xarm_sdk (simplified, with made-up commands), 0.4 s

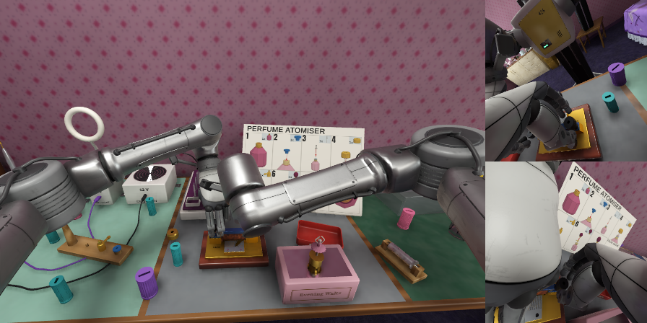R 597 -58 888, 0 0 -100, 85 -52 0, 27, tips 15 30 133, 26 73 135, 6 74 135, -11 44 71. L 597 55 888, 0 0 -100, 95 32 0, 33, tips 15 -26 134, 25 -76 135, 7 -75 135, -11 -43 72. Base. Camera 148 -4 1300, 89 -4 -45, -5 -100 0
right.set_servo_cartesian([597.0, -58.1, 888.2, -180.0, -0.1, 58.7])
right.set_gripper_position(224)
right.move_thumb(15.2, 29.9, 133.3)
right.move_index(25.9, 73.1, 135.0)
right.move_middle(6.5, 73.8, 134.7)
right.move_ring(-10.7, 44.0, 70.7)
left.set_servo_cartesian([596.9, 55.2, 888.2, 179.8, 0.0, 108.6])
left.set_gripper_position(272)
left.move_thumb(14.6, -26.0, 133.8)
left.move_index(25.5, -75.5, 135.5)
left.move_middle(6.6, -75.2, 135.1)
left.move_ring(-10.8, -43.2, 71.6)
base.move(0.0, 0.0, 0.0)

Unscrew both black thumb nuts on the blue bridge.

right.set_servo_cartesian([597.3, -58.3, 888.3, -180.0, 0.0, 58.7])
right.set_gripper_position(179)
right.move_thumb(15.6, 31.7, 134.1)
right.move_index(25.6, 69.0, 135.7)
right.move_middle(6.5, 68.1, 135.1)
right.move_ring(-10.7, 44.1, 71.4)
left.set_servo_cartesian([597.5, 55.1, 888.8, 179.8, 0.0, 108.6])
left.set_gripper_position(192)
left.move_thumb(15.6, -31.5, 133.8)
left.move_index(25.5, -68.4, 135.5)
left.move_middle(6.6, -68.6, 135.1)
left.move_ring(-10.1, -43.3, 71.7)
base.move(0.0, -0.2, 0.0)
